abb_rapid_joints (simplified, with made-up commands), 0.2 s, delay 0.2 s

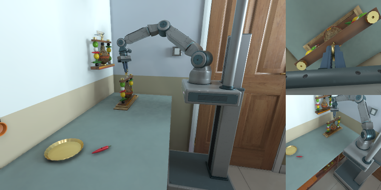R joints 35 51 40 74 -25 77 37, 626 -110 276, -18 11 -98, 52 85 0, 6. Torso joints 592. Base. Camera 265 1097 434, 17 -94 -28, -98 -18 1
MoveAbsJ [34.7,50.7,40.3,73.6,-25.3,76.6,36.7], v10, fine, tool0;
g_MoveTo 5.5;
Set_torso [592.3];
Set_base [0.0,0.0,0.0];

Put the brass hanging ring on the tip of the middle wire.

MoveAbsJ [35.1,50.0,40.3,76.2,-25.1,74.9,37.3], v60, fine, tool0;
g_MoveTo 0.3;
Set_base [-0.2,0.0,0.0];
